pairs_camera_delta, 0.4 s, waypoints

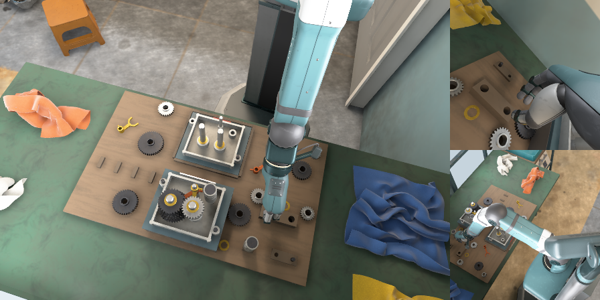R 119 145 761, -3 40 92, -17 90 -40, 22, tips 15 29 124, 24 65 125, 6 65 125. Base. Camera 858, 3 -40 -92

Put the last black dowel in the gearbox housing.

position x=+63 y=+112 z=-42 rotation rx=-0.3 ry=-2.4 rz=-6.1 grip=+1 thumb thumb_x=+0 thumb_y=-1 thumb_z=+0 index index_x=+1 index_y=+0 index_z=+0 middle middle_x=+0 middle_y=+0 middle_z=+0 | base forward=+0 left=+0 turn_left=+0.0
